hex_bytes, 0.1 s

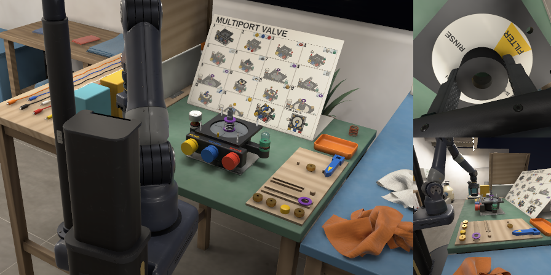R -197 793 1520, 0 100 0, -75 0 -67, 55. Base. Camera 870, 2 48 88, 100 -4 0

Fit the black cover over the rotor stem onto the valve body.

8587A76C680380081C962800800800
